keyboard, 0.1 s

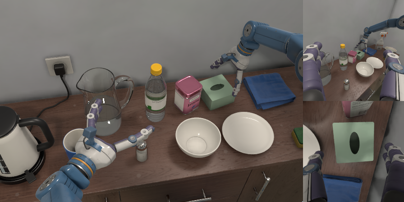R 290 964 916, -31 95 -4, -41 -10 91, 126, tips 0 -75 146, 12 74 147, -12 74 147. L -70 665 498, 49 7 87, 87 0 -49, 126, tips 0 75 145, 12 -74 147, -12 -74 147. Camera 1074, 0 77 64, 100 0 0

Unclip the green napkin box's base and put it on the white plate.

-
